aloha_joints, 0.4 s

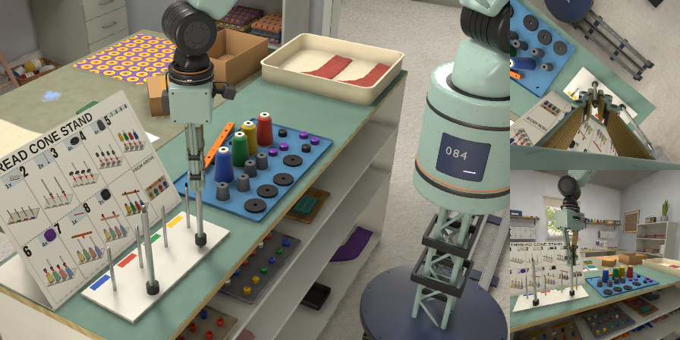R joints 34 44 97 0 39 25, 708 -450 205, 0 0 -100, 86 51 0, 12. Torso joints 277. Base. Camera 1592 202 931, -73 -42 -54, -50 87 1
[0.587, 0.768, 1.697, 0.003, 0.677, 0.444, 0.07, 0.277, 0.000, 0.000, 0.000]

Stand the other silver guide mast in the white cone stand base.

[0.587, 0.777, 1.701, 0.003, 0.662, 0.444, 0.00, 0.277, 0.000, 0.000, 0.000]
